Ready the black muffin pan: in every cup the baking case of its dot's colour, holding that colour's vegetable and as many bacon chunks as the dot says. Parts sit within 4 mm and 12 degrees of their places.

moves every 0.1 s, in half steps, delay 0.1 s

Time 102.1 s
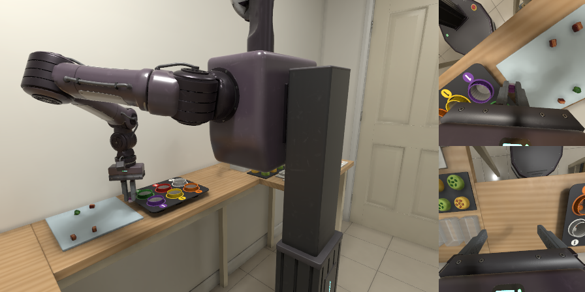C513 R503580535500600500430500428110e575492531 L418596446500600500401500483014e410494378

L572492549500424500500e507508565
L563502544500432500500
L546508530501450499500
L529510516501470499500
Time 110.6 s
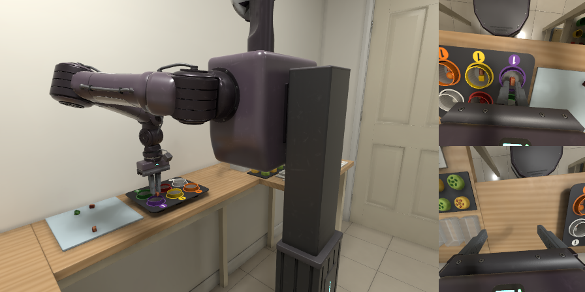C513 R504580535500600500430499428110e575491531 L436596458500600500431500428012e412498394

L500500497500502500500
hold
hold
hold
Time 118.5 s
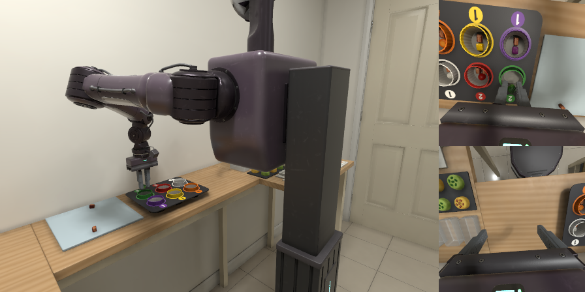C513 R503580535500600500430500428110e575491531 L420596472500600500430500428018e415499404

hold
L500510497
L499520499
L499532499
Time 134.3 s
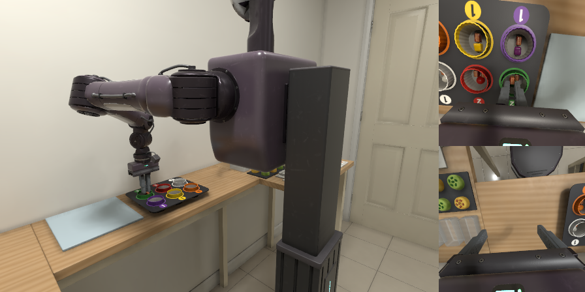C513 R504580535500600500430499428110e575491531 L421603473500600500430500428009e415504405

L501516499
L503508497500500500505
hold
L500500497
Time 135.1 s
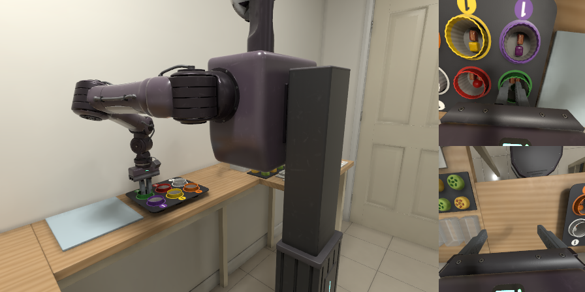C513 R504580535500600500430499428110e575491531 L421607473500600500430500428014e416507406

hold
hold
hold
L500488494
L498476493
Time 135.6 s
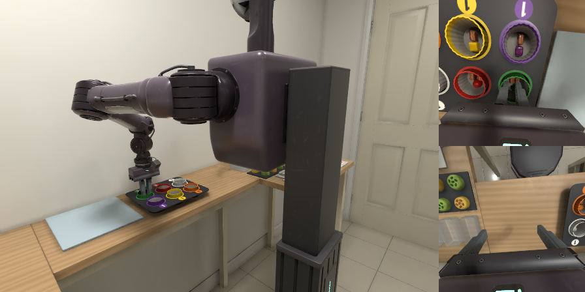C513 R504580535500600500430499428110e575491531 L421607473500600500430500428014e416507406

L497458492
L500444494500500500540e500466497
L503428500500500500540e501454499
L513420504500502500540e507442504
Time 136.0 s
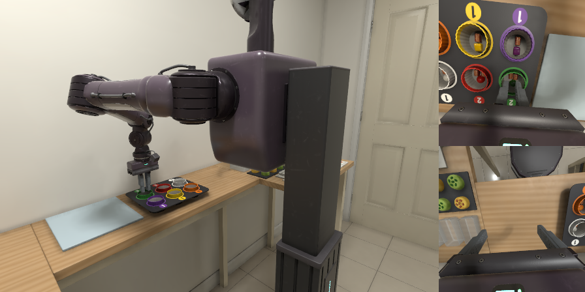C513 R503580535500600500430500428110e575491531 L421597473500600500430500429014e415499404

L530414509500506500540e513442512
L547416512500510500540e520436519
L560426516500514500540e529432525
L567436517500516500540e533438529
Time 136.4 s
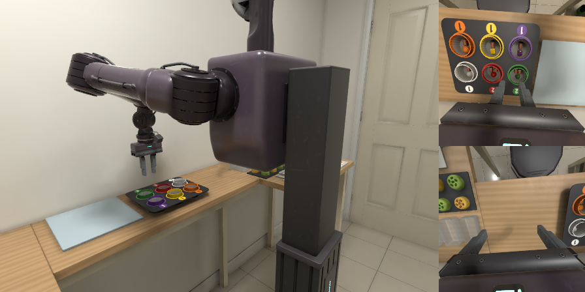C513 R504580535500600500430500428110e575491531 L427581475500600500427500432037e417488405

L564454514500516500540
L551472510500512500540
L531488505499508499540
L514496502499504499527
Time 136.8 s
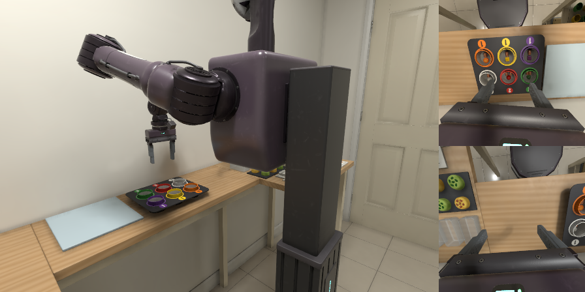C513 R504580535500600500430499428110e575491531 L441570479500600500420500441090e423479410

hold
hold
L501498496
hold
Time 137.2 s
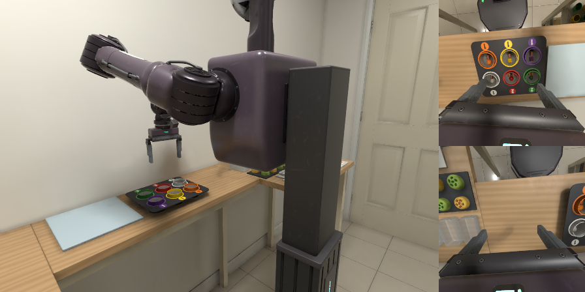C513 R503580535500600500430500428110e575491531 L442570479500600499419500441110e423479411

hold
hold
hold
hold
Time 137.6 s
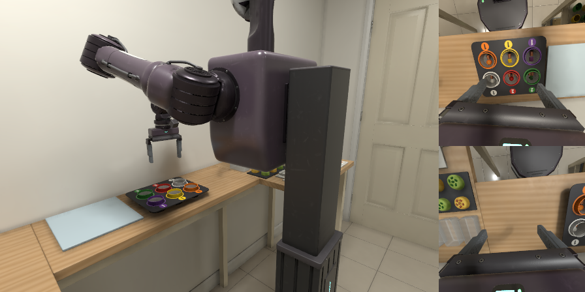C513 R504580535500600500430499428110e575491531 L442570479500600499419500441110e423479411

hold
hold
hold
hold
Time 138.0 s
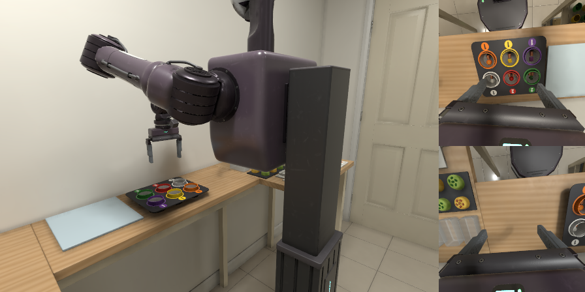C513 R504580535500600500430499428110e575491531 L442570479500600499419500441110e423479411

done
